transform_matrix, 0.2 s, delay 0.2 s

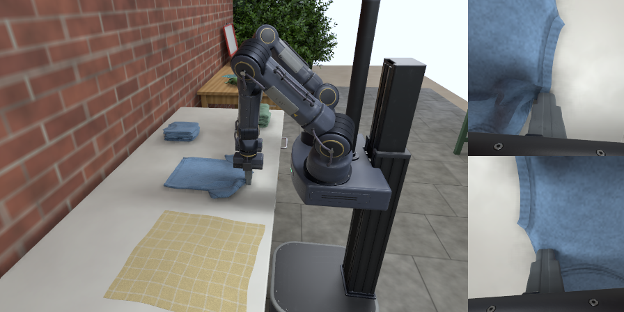R 358 -64 815, 1 6 -100, 100 0 1, 0. L 341 69 814, 0 -5 -100, -100 1 0, 0. Base. Camera 212 1088 1457, 16 -88 -46, -99 -17 -3
right matrix: 0.003 1.000 0.006 0.358 0.998 -0.004 0.056 -0.064 0.056 0.006 -0.998 0.815; gripper: 0.000
left matrix: -0.007 -1.000 0.003 0.341 -0.999 0.007 -0.053 0.069 0.052 -0.003 -0.999 0.814; gripper: 0.000
base: 0.000 0.000 0.000

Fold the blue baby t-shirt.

right matrix: 0.004 1.000 0.002 0.352 0.998 -0.004 0.056 -0.065 0.056 0.002 -0.998 0.813; gripper: 0.003
left matrix: -0.008 -1.000 -0.001 0.337 -0.999 0.008 -0.050 0.068 0.050 0.001 -0.999 0.813; gripper: 0.004
